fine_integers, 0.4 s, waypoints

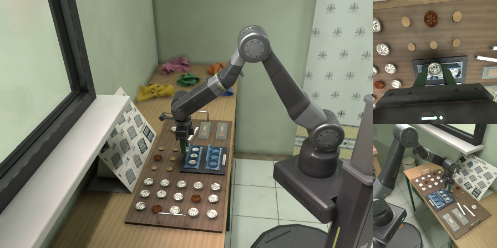R 399 424 86, 0 0 -100, 82 -57 0, 38. Base. Camera -664 884 938, 77 -35 -53, -44 -90 -5
39861,42424,8621,-27859,-14511,-73,3761,0,0,0

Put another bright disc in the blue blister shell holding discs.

35145,40657,6541,-27887,-14511,27,3524,7,5,-3
